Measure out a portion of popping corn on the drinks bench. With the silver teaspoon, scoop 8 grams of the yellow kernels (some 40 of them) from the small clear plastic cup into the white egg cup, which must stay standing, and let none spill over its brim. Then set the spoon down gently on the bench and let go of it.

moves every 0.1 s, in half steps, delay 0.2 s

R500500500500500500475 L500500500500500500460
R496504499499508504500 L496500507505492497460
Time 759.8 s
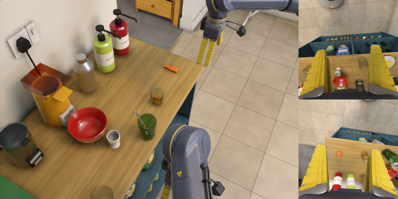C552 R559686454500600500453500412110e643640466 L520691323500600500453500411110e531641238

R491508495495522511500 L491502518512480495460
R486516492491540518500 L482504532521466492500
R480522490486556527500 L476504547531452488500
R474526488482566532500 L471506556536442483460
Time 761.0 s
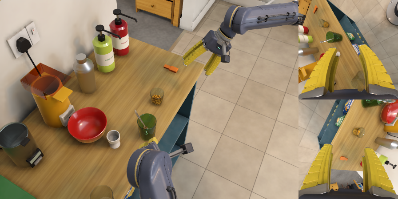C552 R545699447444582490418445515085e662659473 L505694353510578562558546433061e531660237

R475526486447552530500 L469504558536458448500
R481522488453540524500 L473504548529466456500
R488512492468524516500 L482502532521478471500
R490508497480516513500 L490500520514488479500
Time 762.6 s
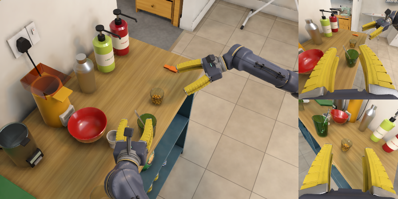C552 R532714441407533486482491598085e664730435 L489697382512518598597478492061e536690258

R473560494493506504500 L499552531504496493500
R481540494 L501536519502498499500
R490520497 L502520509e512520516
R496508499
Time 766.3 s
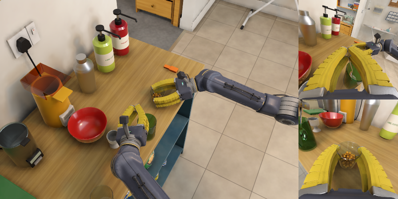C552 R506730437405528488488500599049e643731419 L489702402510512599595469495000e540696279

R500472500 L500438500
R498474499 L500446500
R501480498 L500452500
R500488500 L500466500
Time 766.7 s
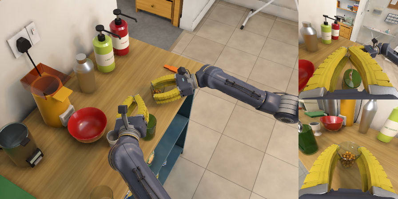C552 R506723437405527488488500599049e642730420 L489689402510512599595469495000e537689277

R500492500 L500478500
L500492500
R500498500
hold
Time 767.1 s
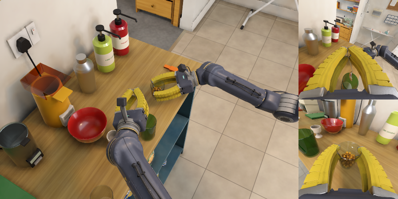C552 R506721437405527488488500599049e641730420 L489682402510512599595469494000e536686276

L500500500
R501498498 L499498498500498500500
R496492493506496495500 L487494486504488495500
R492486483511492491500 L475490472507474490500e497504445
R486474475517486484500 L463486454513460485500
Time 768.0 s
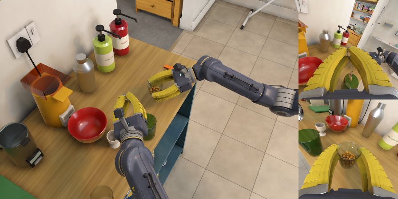C552 R503715431410541483476489597049e634721426 L481679392479503598588457520000e533682257

R490482483512488487500 L482492468509476490500e477394470
R488478476515486484500 L477490456510468486500e484408475
R485474466520482481500 L474490445511456482500e492430477
R482470461526480476500 L475492436514448479500e496444486
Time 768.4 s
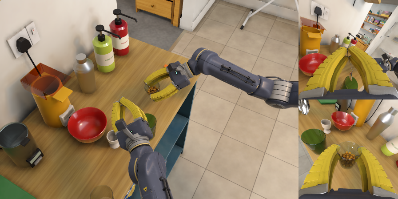C552 R501711427417551479466483593049e628713428 L478677385461498592579448532000e530664249

R482474461528478475500 L478492433515444477500
R482480461527476472500 L483492437515442477500
R483488460527478472500 L491494439517442476500
R481492459529478473500 L498496449517444478500e496490534
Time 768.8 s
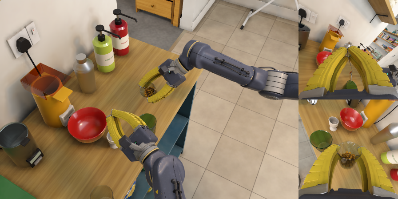C552 R497705419430568479449473582049e616698428 L473675371429497571554433551000e529655247

R479496458529478473500 L510504467516446480500e493490560
R480498461526476474500 L516514494513456483500e493498573
R482500461526478474500 L519522522507474490500e496508570
R483500464526480476500 L517522536e500512558
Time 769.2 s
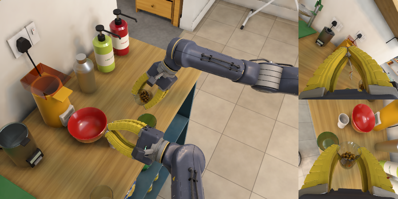C552 R493704410449585484430470565049e603682420 L473675361408504539521420557000e528654256

R488498471520484483500 L515518536e500512542
R492498483514490489500 L511512526
hold
hold
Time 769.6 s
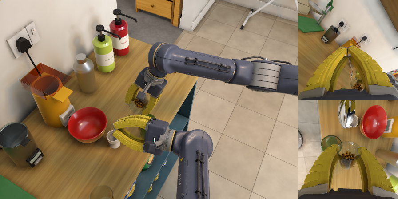C552 R490704403464593492418473550049e594671409 L476680367405506531514419557000e528656266

hold
L499500502
hold
hold
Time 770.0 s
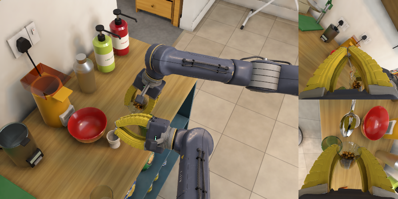C552 R490704403465594494417473549049e594671409 L477680368405506532514419557000e528656266

hold
hold
hold
hold
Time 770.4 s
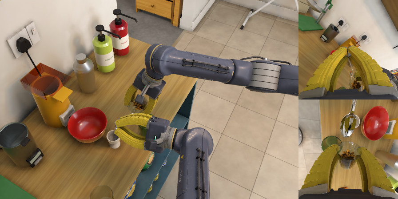C552 R490704403465594494417473549049e594671409 L476680368405506532514419557000e528656266

L504506509499498502500
L509514519497496503500
R500500500 L514524531496496507500e504512545
L516528538495496509500e507514554
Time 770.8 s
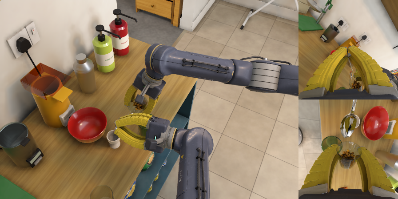C552 R490704403465594494417473549049e594671409 L477681370405505531514419557000e528657269

L516528538496496507500e508516552
L513524535e508514544
L511524526505500497500
L508526517514500494500
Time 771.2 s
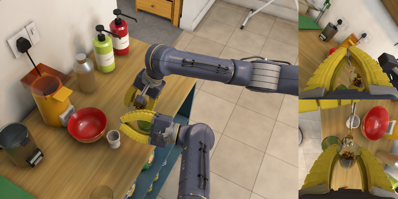C552 R490704403465594494417473549049e594671409 L480686377404501528517421560000e530660280

L504532507523500492500
L501536502530500490500e507540498
L499536498533500487500e507538492
L498532493533500487500e506538487
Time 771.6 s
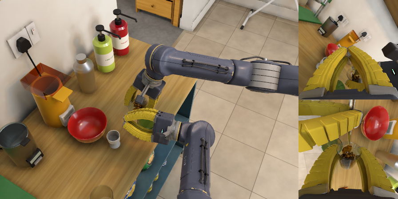C552 R490704403465594494417473549049e594671409 L481692381404502528512413548000e531668281

L498530493535500487500e509548484
L499530498535500487500e516568482
L500528500535500487500e524584482
L501526502535500487500e530590484
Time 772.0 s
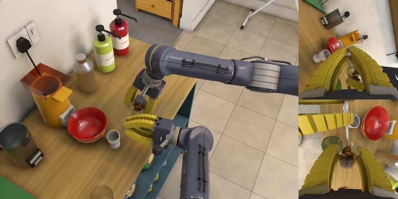C552 R490704403465594494417472549049e594671409 L481699380404504529503403523000e534679278

L503522505536502490500e536588490
L503520503534500489500e537582494
L499512496525500493500e529560492
L495502488516500496500e517536486
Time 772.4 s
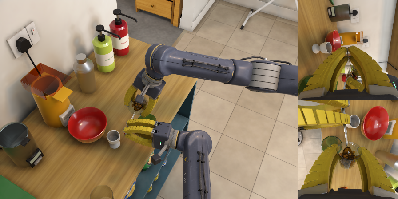C552 R490704403465594494417472549049e594671409 L481705380405506530492400497000e541698276

L494498484509500498500e509520482
L495496482504500499500e508516481
L494494484504500499500e507516483
L494496484e508516486
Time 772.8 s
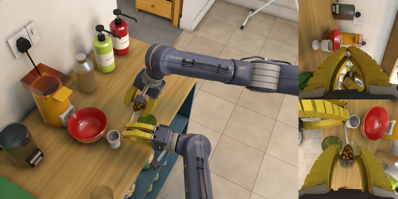C552 R490704403465594494417472549049e594671409 L480705378405506531489402487000e543704273

hold
hold
hold
hold
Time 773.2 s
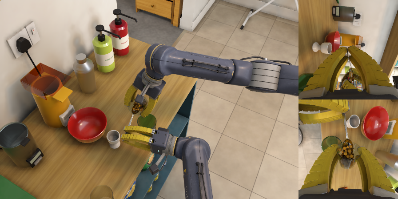C552 R490704403465594494417472549049e594671409 L479705375405506531489402485000e544706271

hold
hold
hold
hold
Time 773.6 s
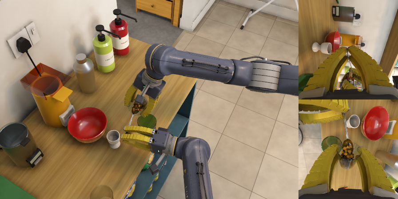C552 R490704403465594494417473549049e594671409 L480705375405506531489402485000e545706271

L495500488e507514490
L489500474e515526477
L483502458e514526465
L480506453e518530461
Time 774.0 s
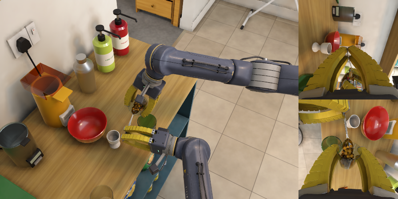C552 R490704403465594494417472549049e594671409 L479705374405507531488402485000e546708269

L476522460499498502500e518528474
L475538472497494503500
L473546484495494503500
L476548489496494501500
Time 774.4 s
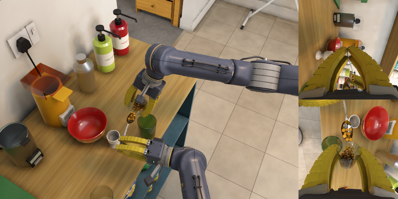C552 R490704403465594494417472549049e594671409 L474708365405506530489402486000e549713263

L476550491496494501500
L474548490495492503500
L465540490496494501500e523526521
L459530490496498501500e527530522
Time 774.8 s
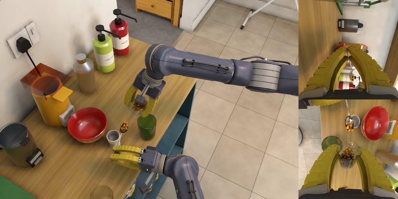C552 R490704403465594494417472549049e594671409 L468719362403506525491401489000e552717266

L462514489489498503500e511512514
L470494489480500505500e493492504
L481476492471500508500e483480495
L493468496464500510500e479476494
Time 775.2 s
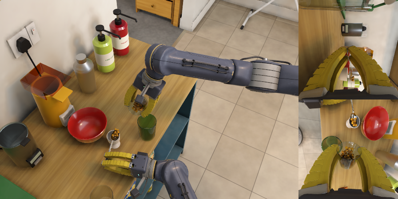C552 R490704403465594494417472549049e594671409 L460724360403505522494400496000e554719269

L499466502459500511500e478474496
L502464507457500510500e480474498
L504464509457500510500e480474503
L503466511459500511500e482474505
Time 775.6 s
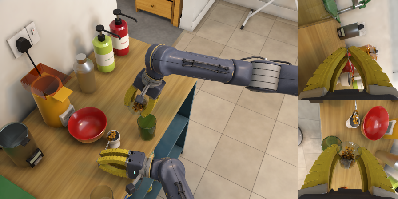C552 R490704403465594494417473549049e594671409 L459717360402504521501403524000e550714268

L504468514461500512500e483474508
L505466518461500512500
L505468520459500511500
L506468523459500511500
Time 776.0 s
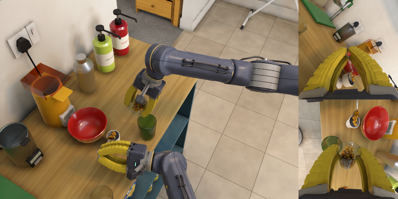C552 R490704403465594494417473549049e594671409 L460710362402502520509415552000e546708270

L507470525459500511500e484470518
L508468529459500511500e483468522
L509470534457500512500e486470527
L510474536457500510500e488472528
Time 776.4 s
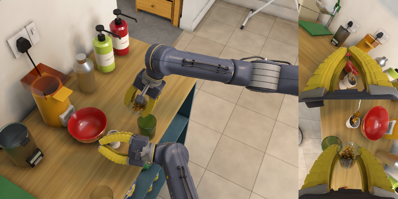C552 R490704403465594494417473549049e594671409 L461703368402499520516436576000e543702274

L507474527469500508500
L504476514482500505500
L503480505
L501484502
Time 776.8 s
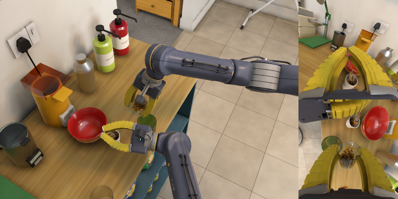C552 R490704403465594494417473549049e594671409 L463697374402498520519460590000e541698278

L499490502
hold
L500498500
hold
